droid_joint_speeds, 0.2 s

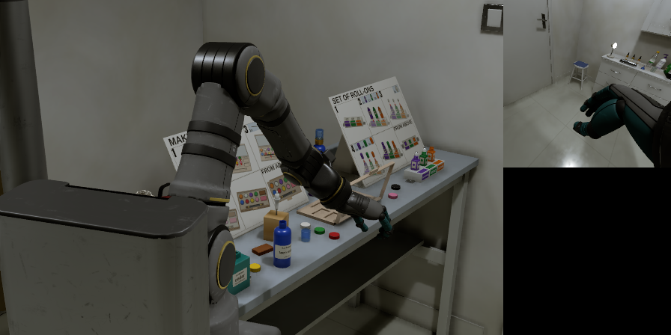R joints 2 22 -10 116 -74 36 163, 505 -194 194, 53 -11 -84, -20 -98 0, 20, tips 13 23 104, 18 55 106, 4 56 105. Torso joints 561. Base. Camera -656 -315 739, 89 29 -34, 31 -95 0

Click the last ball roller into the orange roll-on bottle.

[0.01, 0.01, 0.00, -0.01, 0.00, -0.01, -0.01, 0.74, 0.000, 0.000, 0.000, 0.000, 0.000, 0.000, 0.000, 0.000, 0.000, 0.000, -0.105, 0.232, -0.25]
